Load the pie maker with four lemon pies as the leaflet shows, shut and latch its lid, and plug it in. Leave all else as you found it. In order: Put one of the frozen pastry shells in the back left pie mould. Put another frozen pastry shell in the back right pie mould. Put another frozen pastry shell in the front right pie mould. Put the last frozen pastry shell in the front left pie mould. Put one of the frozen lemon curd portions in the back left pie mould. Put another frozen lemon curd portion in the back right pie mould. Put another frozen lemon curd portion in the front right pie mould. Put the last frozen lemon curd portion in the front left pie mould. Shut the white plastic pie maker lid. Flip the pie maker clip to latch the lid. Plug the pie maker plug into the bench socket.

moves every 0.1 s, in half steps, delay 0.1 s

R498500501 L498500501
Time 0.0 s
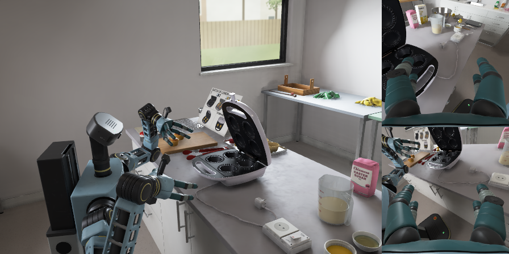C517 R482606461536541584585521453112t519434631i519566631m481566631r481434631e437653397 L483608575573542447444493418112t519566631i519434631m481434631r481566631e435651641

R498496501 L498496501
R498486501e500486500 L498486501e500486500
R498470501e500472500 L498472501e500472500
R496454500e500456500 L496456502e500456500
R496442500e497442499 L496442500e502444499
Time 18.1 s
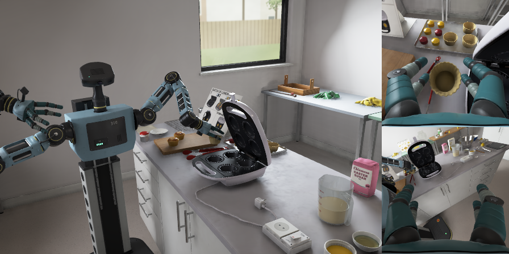C517 R364567529591541507498522402112t519434631i519566631m481566631r481434631e286615538 L527633651569557545555500416065t519541631i519459631m481460632r481540631e471563692

L502488367500540500500r500498500
L511490376499546498500
L517492386499548498500m500502499
L521492400498548496500
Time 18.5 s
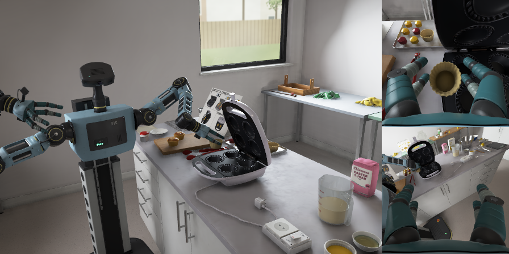C517 R364567528591541507498522402112t519434631i519566631m481566631r481434631e286615538 L528631630577557530536501407065t519541631i519459631m481460631r481541631e482571685

L523494416498544496500r500497500
L520496435499536498500
L515498454499528498500e503498492
L508498473m500502500
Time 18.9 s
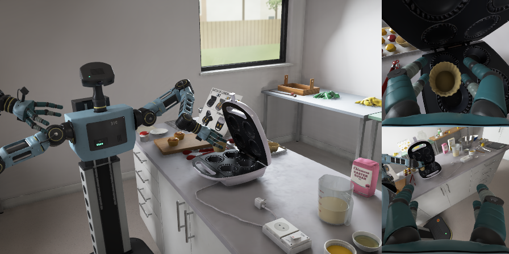C517 R364567529591541507498522402112t519434631i519566631m481566631r481434631e286615538 L531630617582556512514500401065t519541631i519459631m481460631r481541631e486573682

hold
hold
hold
hold
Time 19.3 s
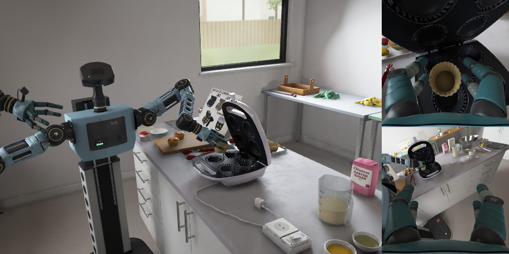C517 R364567529591541508498522402112t519434631i519566631m481566631r481434631e286615538 L532630614583556507509500400065t519541631i519459631m481460631r481541631e486573681

Lm500502501
hold
hold
L501500502
hold
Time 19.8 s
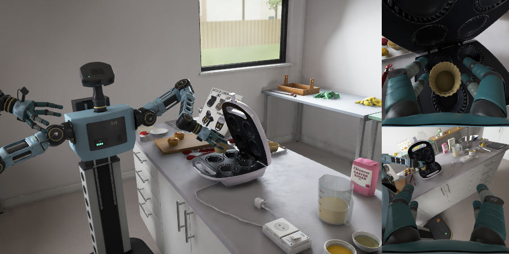C517 R364567529591541508498522402112t519434631i519566631m481566631r481434631e286615538 L532630614583556507509500400065t519541631i519459631m481459631r481540631e486573681

hold
hold
L518504512
L540510522
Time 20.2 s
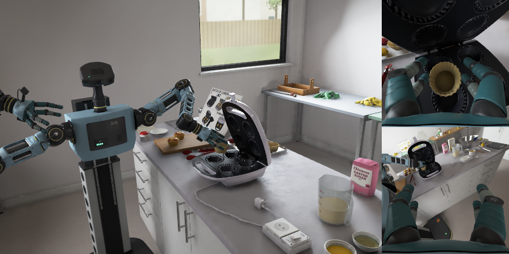C517 R364567529591541508498522402112t519434631i519566631m481566631r481434631e286615538 L533631614583556507509500400065t519541631i519459631m481459632r481540631e486573681

L559516532m500503499r500498499
L567520535
L561530531
L548536525500498500500
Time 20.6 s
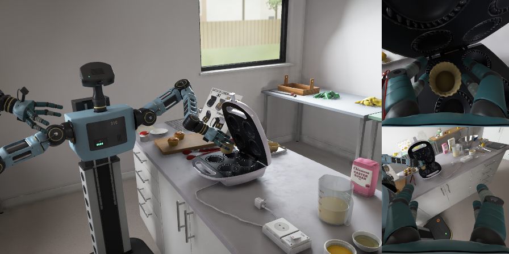C517 R364567529591541508498522402112t519434631i519566631m481566631r481434631e286615538 L542633618583556507509500400065t519541631i519459631m481460631r481541631e485573684

L529542516r500497500
L515542511
L507542506
L502538506r500497501
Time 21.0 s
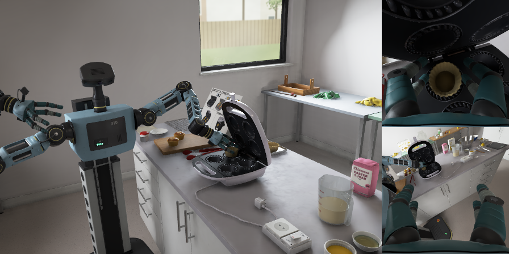C517 R364567529591541508498522402112t519434631i519566631m481566631r481434631e286615538 L547640621583556508510500400065t519541631i519459631m481460631r481541630e486576684

L502526504
hold
Lm500503501
L498500501
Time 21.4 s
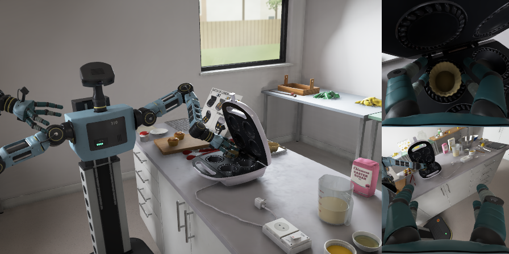C517 R364567529591541508498522402112t519434631i519566631m481566631r481434631e286615538 L547644621583556508510500400065t519541631i519459631m481460631r481541631e488579683

hold
hold
Lt500508500i500491500m500493500r500507500
Lm500491500r500508500
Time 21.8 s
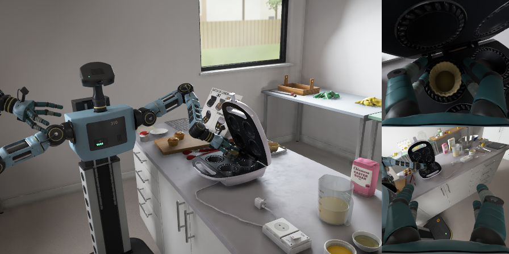C517 R364567529591541508498522402112t519434631i519566631m481566631r481434631e286615538 L547645621583556508510500400065t519541631i519459631m481459632r481541631e488579683

Lm500491500r500509500
Lm500495500r500505500
Lt500501500r500502500
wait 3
L488482498
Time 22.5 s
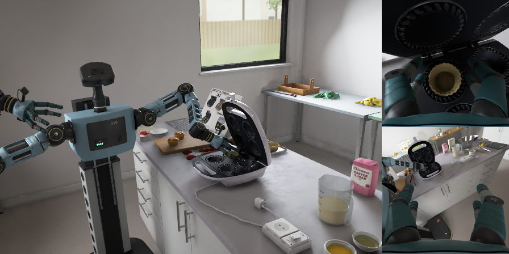C517 R364567529591541508498522402112t519434631i519566631m481566631r481434631e286615538 L547644621583556508510500400082t519549631i519451631m481451632r481549632e488579683

L475462493498500501500
L452444490499500503500
L433438496499496507500
L430458530497490519500
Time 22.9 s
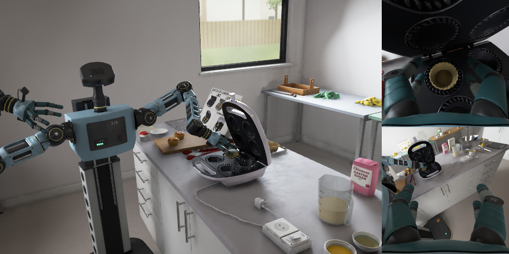C517 R364567529591541508498522402112t519434631i519566631m481566631r481434631e286615538 L543639619582556507509499400082t519549631i519451631m481451632r481549632e487577684

L437482572495484530500
L453504609494480537500
L465516632493478540500
L482520642494482533500
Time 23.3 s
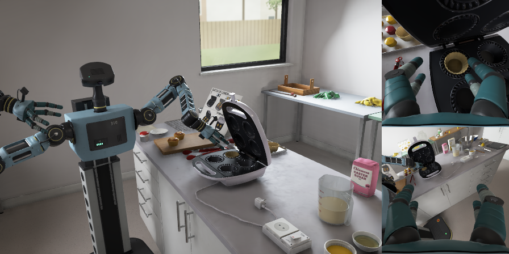C517 R364567529591541508498522402112t519434631i519566631m481566631r481434631e286615538 L533636630572568512517499401082t519549631i519451631m481451632r481549632e478569690

L499520646496486526500e396482568
L520518644497494514500e410514569
L539516638499500507500e425538569
L563514628501508497500e447544555
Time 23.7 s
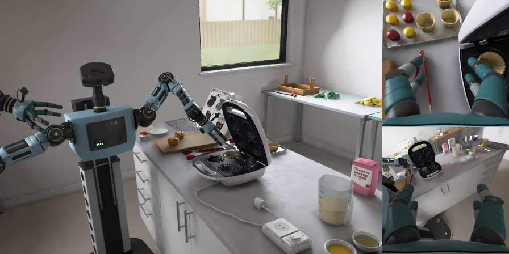C517 R363567529591541508499522402112t519434631i519566631m481566631r481434631e286615538 L534639653562577514523499403082t519549631i519451631m481451632r481549632e461565701

L583514615502512488500e472538536
L605510595503514481500e500530520
L619508576506516478500e525530507
L630506556505516476500
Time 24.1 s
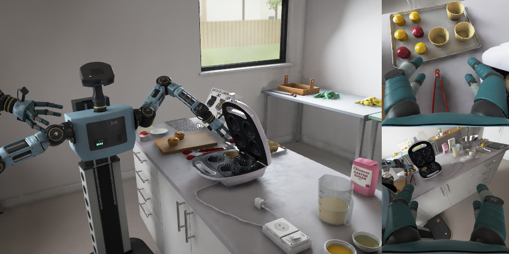C517 R363567529591541508498522402112t519434631i519566631m481566631r481434631e286615538 L548641670567574510517498401082t519549631i519451631m481450632r481549632e455571708

L637506537504516474500
L643506520504514474500e578544478
L643506505503512477500e586548468
L643504489502510480500
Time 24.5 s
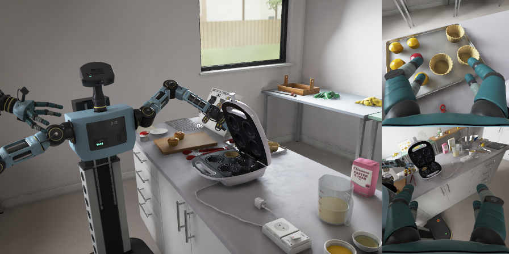C517 R364567529591541508498522402112t519434631i519566631m481566631r481434631e286615538 L570642676576565506508499400082t519549631i519451631m481450632r481549632e464577707

L641504479502508480500
L638502472501506482500
L629502471501504482500
L606502475500502485500
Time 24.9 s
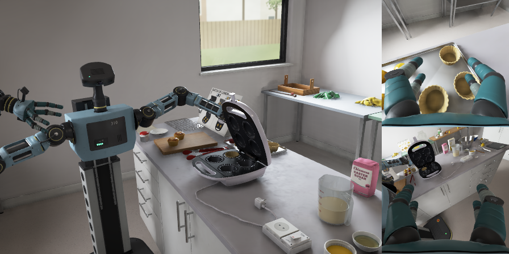C517 R364567529591541507498522402112t519434631i519566631m481566631r481434631e286615538 L593643673582557502503500400082t519549631i519451631m481450632r481549632e478586700

L581502481501502487500
L549502488
L524500494
hold
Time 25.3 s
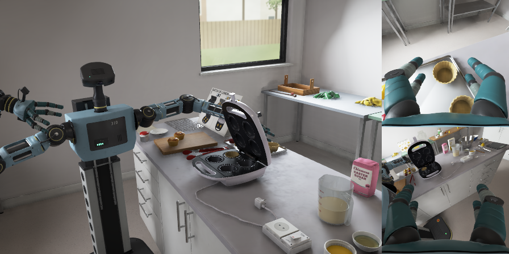C517 R364567529591541508498522402112t519434631i519566631m481566631r481434631e286615538 L606643670585553501502500400082t519549631i519451631m481450632r481549632e487597692

hold
hold
hold
hold
hold
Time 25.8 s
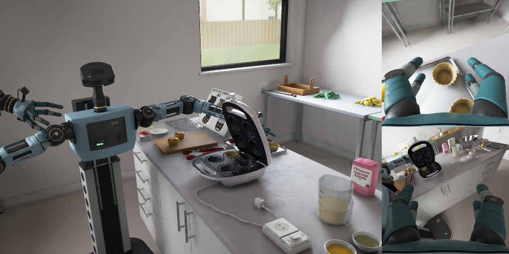C517 R364567529591541508498522402112t519434631i519566631m481566631r481434631e286615538 L607643670586552502502500400082t519549631i519451631m481450632r481549632e488598691

hold
L496496500
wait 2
L498498501
hold
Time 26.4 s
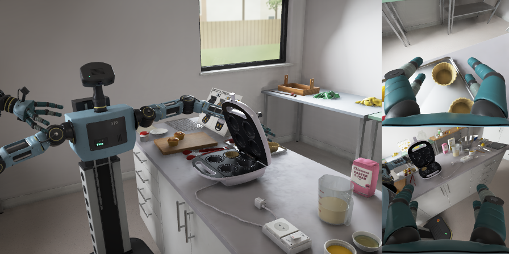C517 R364567529591541508498522402112t519434631i519566631m481566631r481434631e286615538 L607643670586552502502500400082t519549631i519451631m481450632r481549632e488598691

hold
L508514503
L519532503
L528546504
L529548503
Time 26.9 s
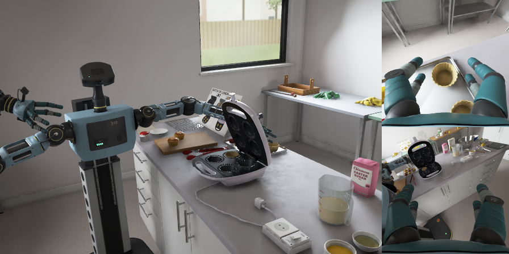C517 R364567529591541508498522402112t519434631i519566631m481566631r481434631e286615538 L608646670586552501502500400082t519549631i519451631m481450632r481549632e489599690

L527544502
L520538502
L512526502
L505514502
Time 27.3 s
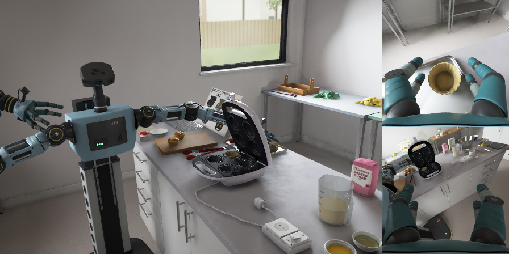C517 R364567529591541508498522402112t519434631i519566631m481566631r481434631e286615538 L613654670586552501502500400082t519549631i519451631m481450632r481549632e492606684

hold
hold
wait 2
Lt500495500i500504500m500509500r500491500
hold
